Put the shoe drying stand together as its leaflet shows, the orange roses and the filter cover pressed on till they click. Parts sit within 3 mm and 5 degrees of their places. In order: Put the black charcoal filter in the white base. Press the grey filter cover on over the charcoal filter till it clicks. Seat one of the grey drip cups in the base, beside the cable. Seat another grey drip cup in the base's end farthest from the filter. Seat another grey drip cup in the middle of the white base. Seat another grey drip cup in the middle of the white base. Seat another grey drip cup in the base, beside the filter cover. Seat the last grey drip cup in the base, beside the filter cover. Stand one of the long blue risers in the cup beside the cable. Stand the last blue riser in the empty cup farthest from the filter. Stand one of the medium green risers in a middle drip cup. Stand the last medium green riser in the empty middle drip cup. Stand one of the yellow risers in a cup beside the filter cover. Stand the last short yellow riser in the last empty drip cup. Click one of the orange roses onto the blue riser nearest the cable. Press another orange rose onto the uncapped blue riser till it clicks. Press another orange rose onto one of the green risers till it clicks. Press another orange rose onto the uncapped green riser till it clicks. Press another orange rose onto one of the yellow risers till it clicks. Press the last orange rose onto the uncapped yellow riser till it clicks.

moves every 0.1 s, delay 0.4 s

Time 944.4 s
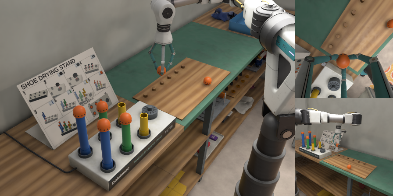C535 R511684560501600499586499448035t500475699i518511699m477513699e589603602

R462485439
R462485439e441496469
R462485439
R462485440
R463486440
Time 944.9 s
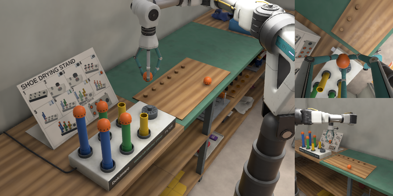C535 R495677536501600498586498449035t500475699i518511699m477513699e563604594

R464488441
R468499447
R474512456
R483525471
R491529484
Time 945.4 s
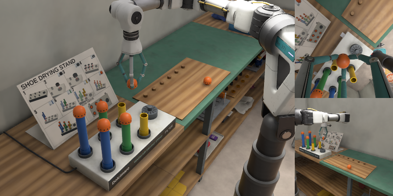C535 R478672512501600498586498449035t500475699i518511699m477513699e539602577

R498522494
R501512499
Ri478487491m525485490
hold
hold
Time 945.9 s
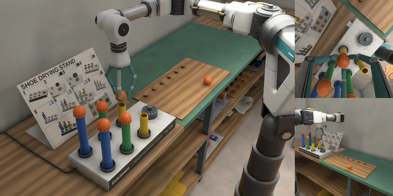C535 R470679501501600498586498449035t500475699i518511699m477513699e530605568

R501500499
hold
R502500499
hold
R502500500
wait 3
Rt499521494i472484489m530482488
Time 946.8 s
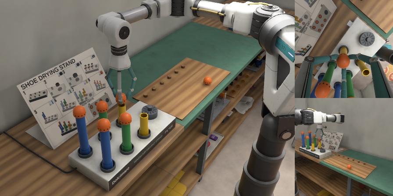C535 R470680501501600498586498449035t500475699i518511699m478513699e530605568

R502501498t500532488i460477480m542475479
R503503498t500533488i459476479m543474478
R503505498
R502506498m543473477
R501507499
R501507499
R501508499
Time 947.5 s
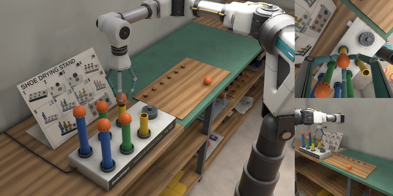C535 R471681501501600498586498449034t500476698i518511699m478513699e530606568

R501508499
R501508499
R501508499
R502508499
R502508499
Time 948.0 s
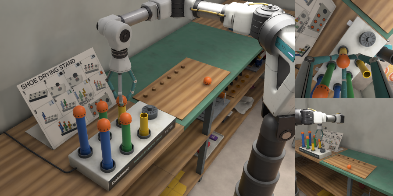C535 R471684501501600498586498449034t500476698i518510699m478513699e530607568

R502508499
R502510499
R501512499
R501513499i458477479m542472478
R501516499t500533488i458476478m542475480
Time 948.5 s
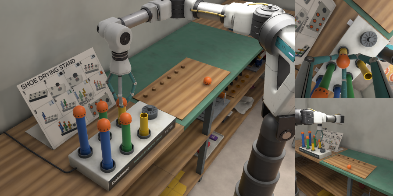C535 R471686501500600498586499449034t500476698i518510699m478513698e530608568

R500501499
R501501499
R501501499
hold
hold
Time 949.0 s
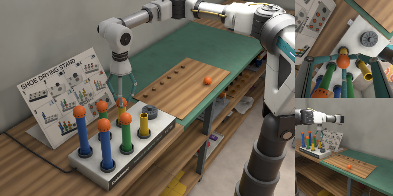C535 R471686501500600498586499449034t500476698i518510698m478513698e530608568

hold
R501500499
hold
hold
hold
Rt500526491i465480484m535479485
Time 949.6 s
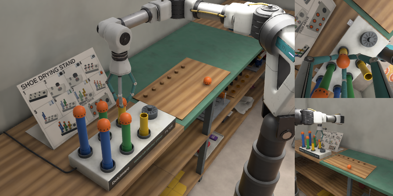C535 R470686501501600498586498449034t500476698i518510699m478514699e530608568

Rt500510497i486492495m514492496
Rt500499500i501500500m499500500
Rt500499500i501501500m499501500
Rt500499500i501501500m499501500
Rt500498500i501501500m499501500
Rt500495500i505502500m496502500
Rt500491501i511506500m493503500
Rt500493501i509505500m495502500
Rt500497501
Rm499500500
hold
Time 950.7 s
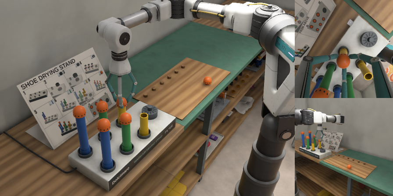C535 R470686501501600498586498449046t500470698i523513699m474517699e530608568

hold
R502488499t500494500i505503500m495503500
R502474499t500491500i507504500m493504500
R504456501
R509449505
R519457516
R531473526
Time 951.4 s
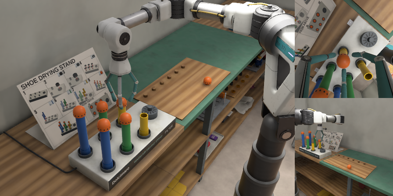C535 R471684501501600498586498449064t500462699i533519699m467519699e530607568

R542492537
R548505544
R552513547501500499500
R553516548
R554517547
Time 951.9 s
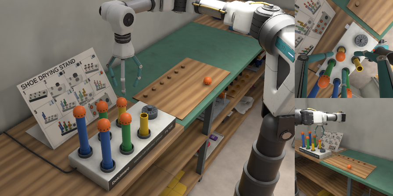C535 R477668506500600498586499449074t500456699i537521699m463522699e537602576

R553516547
R554516547
R553516547
R553516547501501500500
R553516548
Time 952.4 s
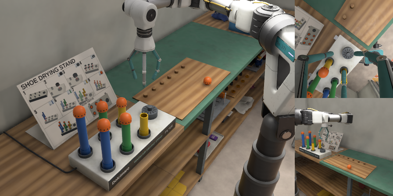C535 R498673525500600498586499449074t500456699i537521699m463522699e561604593

R554516548e581495516
R554516548e583496510
R553516547e584496504
R553516547e583495498
R553517547e580493492
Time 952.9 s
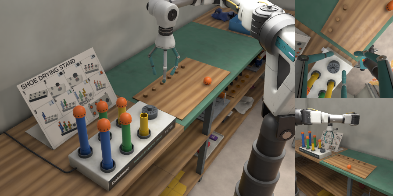C535 R520680545500600499586500448074t500456699i537521699m463522699e592603602

R553517547e578492487
R554517547e575492482
R553516547e571493478
R553516548e567492475
R553516548501501500500e560494473
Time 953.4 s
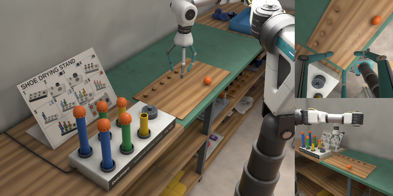C535 R541686565500600499586499448074t500456699i537521699m463522699e625601601

R553516548e555493472
R552518547e548496473
R546527542e535500479
R538536534e522506486
R525540522e510510494
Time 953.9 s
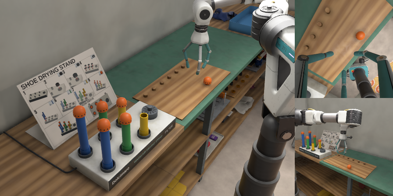C535 R563693584500600499585500448074t500456699i537521699m463522699e652598590

R513537512e499510501
R505525504e496508503
Re496504503
R500505499
hold
